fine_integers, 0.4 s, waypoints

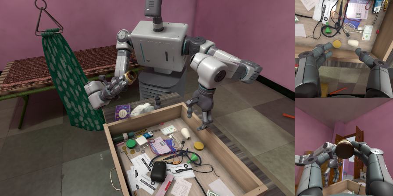R 699 89 340, -1 74 67, 98 -11 14, 34, tips 0 -25 144, 12 24 146, -12 27 147. L 647 368 166, 4 -11 -99, -62 -78 6, 58, tips 0 38 145, 12 -37 147, -12 -37 147. Camera 1211 411 673, -74 -34 -58, -41 91 -3
69884,8851,34038,-5982,-7337,-16259,3374,0,-2514,14446,1151,2447,14622,-1151,2692,14656,64731,36801,16571,28802,-9997,1060,5755,0,3792,14532,1151,-3661,14655,-1151,-3685,14692

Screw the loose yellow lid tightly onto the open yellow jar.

69941,8886,34060,-5978,-7335,-16261,1861,0,191,13345,1152,232,13899,-1152,177,13843,64012,40168,13062,29077,-11731,49,5810,0,3819,14534,1152,-3645,14652,-1151,-3669,14690
